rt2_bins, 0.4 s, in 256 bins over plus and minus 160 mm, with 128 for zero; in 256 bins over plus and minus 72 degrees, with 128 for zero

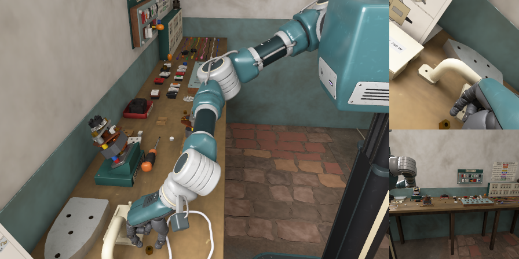R 487 268 829, 0 0 -100, 100 1 0, 14, tips 15 26 125, 15 67 126, 6 44 74, -10 40 67, -21 39 60. Base. Camera 340 684 1375, 9 -86 -51, -99 -11 0

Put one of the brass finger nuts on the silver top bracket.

0 128 128 119 128 128 127 254 129 134 126 129 122 126 129 128 126 128 128 126 128 128 126 128 128 128
